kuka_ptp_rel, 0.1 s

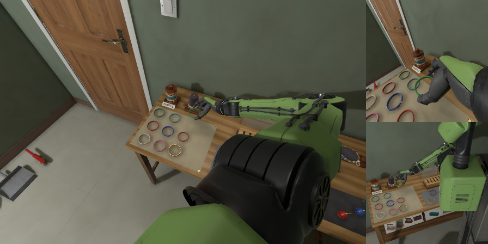R joints -36 69 88 4 126, 418 -480 109, 45 53 -71, 76 -65 0, 41, tips 15 8 125, 15 84 125, 7 44 69, -10 41 61. Torso joints 771. Base. Head -46 54. Camera 101 -54 735, 41 -43 -80, -72 -69 0

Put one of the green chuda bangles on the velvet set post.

PTP_REL {A1 1.06, A2 -0.13, A3 0.72, A4 -3.99, A5 1.96}
GRIP(26.3)
